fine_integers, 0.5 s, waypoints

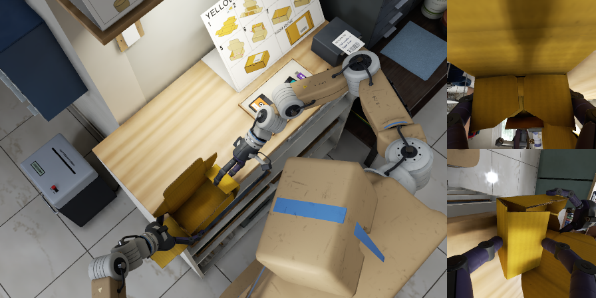R 392 -48 66, 7 75 -65, -6 66 75, 52, tips 0 -33 146, 0 35 147. L 389 110 23, 2 -79 -62, 100 2 1, 98, tips 0 58 146, 0 -57 147. Base. Camera -8 224 1347, 33 -24 -91, -69 -72 -6
39250,-4787,6567,-333,27805,12638,5153,0,-3293,14560,0,3519,14693,38918,10968,2298,16586,16902,-8021,9803,0,5802,14605,0,-5661,14734,0,0,0

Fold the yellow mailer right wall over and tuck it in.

39241,-3474,7012,-340,27822,12643,3697,0,-1083,13895,0,210,13571,38879,10897,2274,16606,16888,-8025,8294,0,3247,14504,0,-1875,14430,-1,15,2
